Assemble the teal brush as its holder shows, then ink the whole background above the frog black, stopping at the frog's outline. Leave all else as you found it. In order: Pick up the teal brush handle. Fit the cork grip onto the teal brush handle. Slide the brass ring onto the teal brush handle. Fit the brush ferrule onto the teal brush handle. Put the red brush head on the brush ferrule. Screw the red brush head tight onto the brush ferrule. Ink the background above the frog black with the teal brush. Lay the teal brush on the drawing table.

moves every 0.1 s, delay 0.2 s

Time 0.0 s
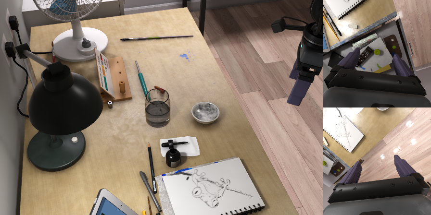C546 R581649408488599495532509594094e629531451 L558656300497598519592511462094e594552230

hold
R501500496500497500500
R502500489499493501500
R504500477498483503500
R507500465497471505500
R508500462497468505500
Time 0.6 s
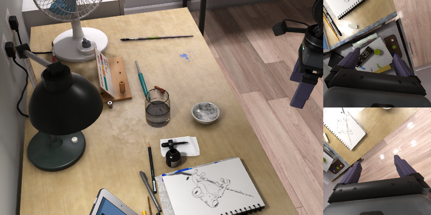C546 R581649404487599493523510597094e629532451 L558656300497598519592511462094e594552230

R507499467498473505500
R505499478499483504500
R502500489499492502500
hold
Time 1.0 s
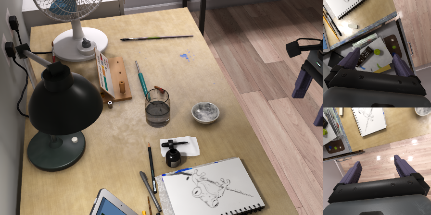C546 R584649389484597483479513597094e628538452 L558656300497598519592511462094e594552230

R500500499500500500500
hold
hold
R500500501
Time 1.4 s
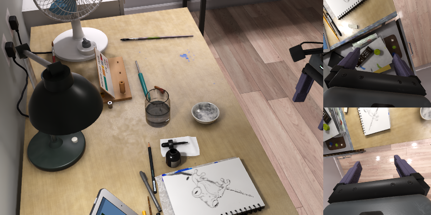C546 R585649387484597482476514596094e627539453 L558656300497598519592511462094e594552230

B500498500
B501493501
B503486503
B504479505
B505473506
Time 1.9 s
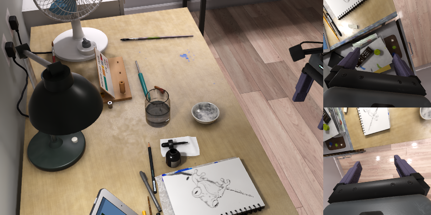C546 R584649389484597482476514596094e626539455 L558656301497598519592510462094e593552233

B507467507
B508460508
B509455509
B510450511
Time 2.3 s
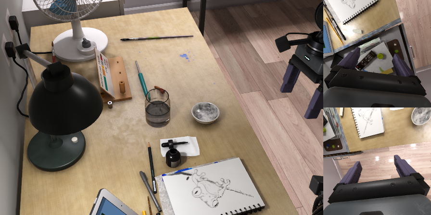C546 R578649397485597482475514596094e620539463 L554656309496598519592510463094e591552240

B511445512
B512441512
B512438513
B513436514
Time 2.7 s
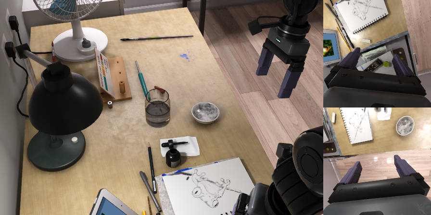C546 R566649415485597482472514595094e606539482 L544656325496598519594511466094e584552258

B514433514
B514431514
B514430515
B514431515
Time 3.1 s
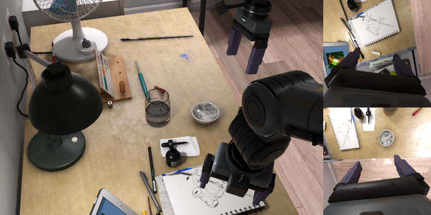C546 R548649440486597481467514594094e582539512 L530656349495598519595511471094e572552287

B514431515
B514432514
B513433514
B513436513
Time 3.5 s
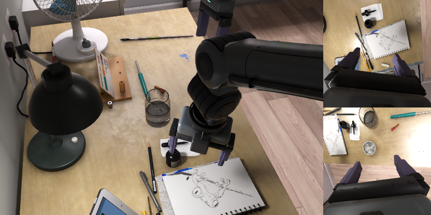C546 R530649463487597480463514592094e560539536 L516656372494598519596511475094e560552311

B512439513
B512443512
B511448511
B510452510
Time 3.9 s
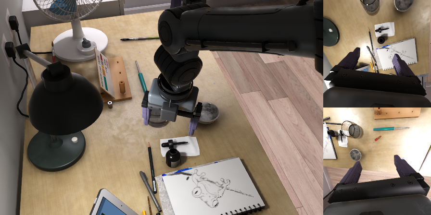C546 R512649483488597480459514590094e540539557 L502656391493598518597511479094e549552332

B508457509
B507463508
B506469507
B502476506
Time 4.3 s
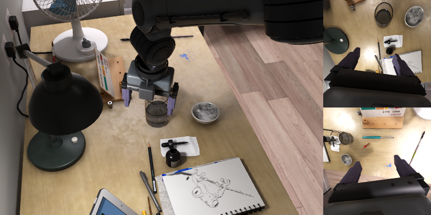C546 R498649497488597480457514589094e525539571 L491656405493598518598511482094e541552346

B498483504
B497490502
B498495501
hold
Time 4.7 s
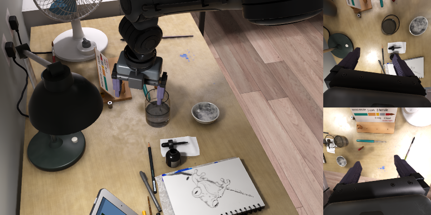C546 R493649503489597479455514588094e520539576 L487656412492598518598511484094e538552352

hold
R498501499500499500460 L500502505501500500460
R496501498500498500460 L500505513502499500460
R494502497499496501460 L500509525504497501460
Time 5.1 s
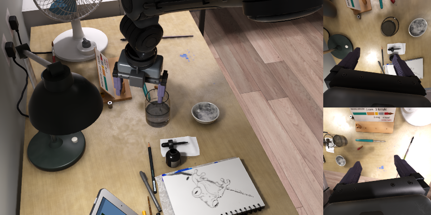C546 R493649504489597479455514588094e520539578 L487656413492598518598511484094e538552354

R492503495499494502500 L499512534506495502500
R488504494499490503460 L499516542509493502460
R484504492498485504471 L498517548512492502464
R482506490497481505500 L499517550513492502500
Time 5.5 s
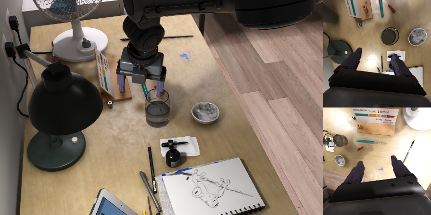C546 R490650503488597477448513584064e519543578 L487661425490596525599513490072e536560358

R480507488497479506500 L499517550512492502500
R479509488497478507500 L498517549512492502500
R480511490498478508500 L499517550513493501500
R489514494498480508500 L499518549513493501500
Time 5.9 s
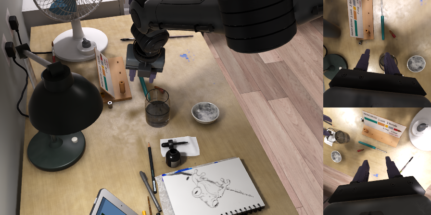C546 R481653498489595470425511565042e517553578 L487668447484590540599516505043e535574364

R500515499498482507500 L498519548513493501500
R506513503498485506500 L498522545512494500500
R508509504498489505500 L497525538510495500500
R507506503499493503500 L497524525506496500500
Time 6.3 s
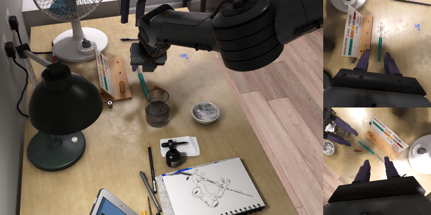C546 R478659496488592464408504540042e517556578 L486677468478581555597514518043e537589374

R506504502499496502500 L498521512
R503502500 L498513503501500501500
R502501501500499500500 L499506501
L499503500500500500500
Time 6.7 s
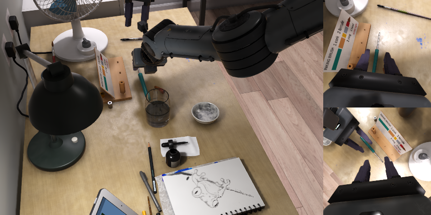C546 R481661497488591461405500531042e517553578 L485686478476576560596512524043e539597382

hold
hold
hold
hold
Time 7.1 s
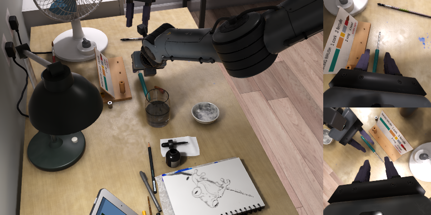C546 R481661498488591461405500530042e517553578 L485687478476576560596512523043e539597382

L500505501500500500486
L499512503
R500501500 L499516505
L498518506
L498518505
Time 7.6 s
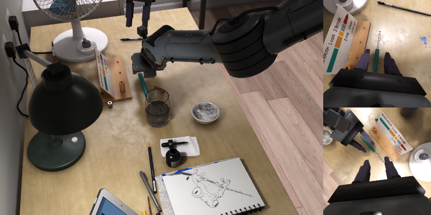C546 R481661498488591461405500530042e517553578 L484691479476576560596512523036e540599385

L498515505
L498509503
L499505501
L500502500
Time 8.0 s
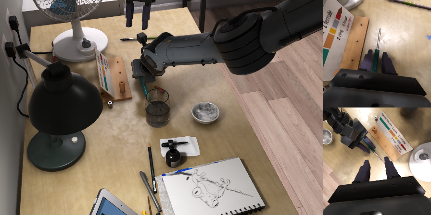C546 R481662498488591461405500530042e517553578 L484698481476576560596512523029e541603392

hold
L500500500500500500472
hold
hold
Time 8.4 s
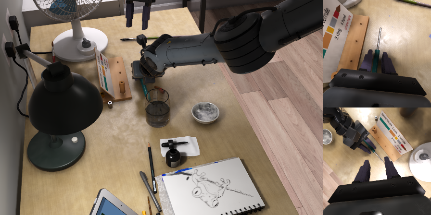C546 R481662498488591461405500530042e517553578 L484699482476576560596512523029e542603392

hold
hold
hold
hold
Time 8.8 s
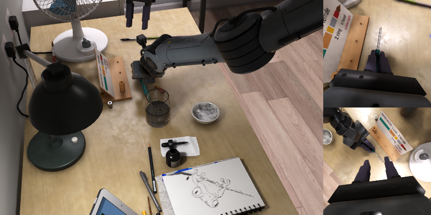C546 R481662498488591461405500530042e517553578 L484699482476576560596512523013e542603392

hold
R499500498 L501493499
R499501496 L502485497
R498502493499501501500 L507475493
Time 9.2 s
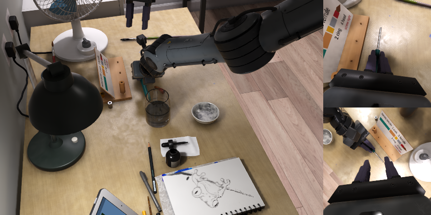C546 R481662497488591461405500530042e517554578 L484698482476576560596512523013e541603391

R497503491498502501500 L514467489502499498500
R496505488497503501500 L525466484506497496500
R494506484496503502500 L535468480509496495500
R494507480495504503500 L542472478511496494500
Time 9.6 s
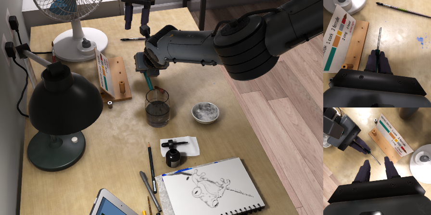C546 R480663494486590459406500533042e517559579 L490685477476574562596509526013e540597375

R493508477495505503500 L543475478511496493500
R492509476494505503500 L542476476511495492500
R491508475494505504500 L540477472511496492500
R492508476494505504500 L532480465511496492500
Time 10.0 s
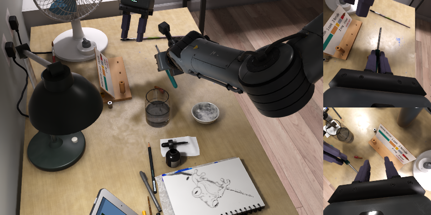C546 R476666484479586453408499539042e518571578 L508673466478566572594495533013e551597352

R492509476493506503500 L521484457510496492500
R492510476493506503500 L507489452510497492500
R492511476493505503500 L494494450511497492500
R491512477493505504500 L484498451511497492500
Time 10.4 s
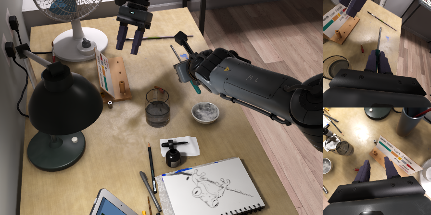C546 R473670473470579447412499547042e519584575 L518665448481557580590478537013e566594333

R492513480493505503500 L478501452510497492500
R495514485494504502500 L476502453509498491500
R496516489496503502500 L476502453509498491500
R498515495 L477502453509498491500
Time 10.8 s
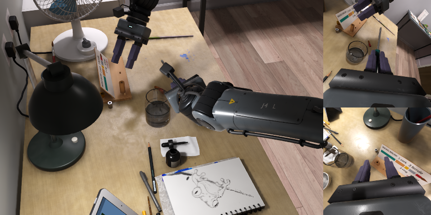C546 R470676464464572442415500553042e522596570 L509665427484546587585461536013e573591327

R500513499499500501500 L479502456509498492500
R500510500 L482501466506499495500
R500507500 L487501476503500497500
R500504500 L493501486
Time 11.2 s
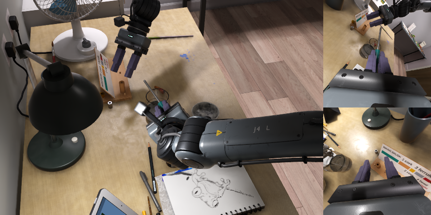C546 R469682463462571440416500554042e524601568 L500666408487537592579448532013e572591328

L497501494
R500501501 L499501498
hold
hold
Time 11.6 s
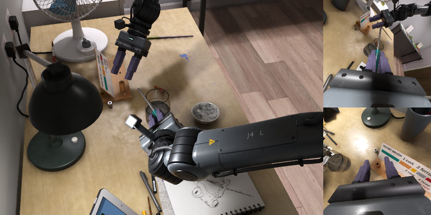C546 R469683463462571440416500554042e524602568 L498666404487536592578446532013e571591328

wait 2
R500504500500501500488
R501509499
R501513498
R500514499
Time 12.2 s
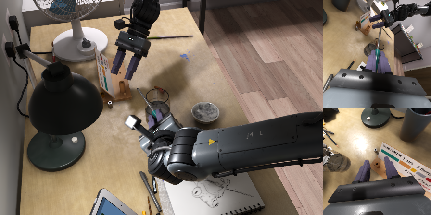C546 R469685463461571441416500554042e525603567 L498666404487536592578446532013e570591328

R500515500500500499500
R501515499
R501514499
R500512500
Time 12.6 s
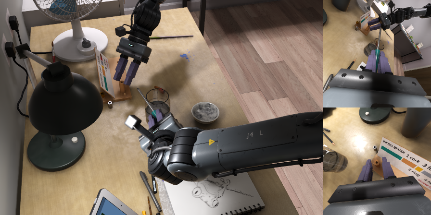C546 R469691463462571441416500554030e526607565 L498666404487536592578446532013e570591328

R500508500
R499504501
R500502500
hold
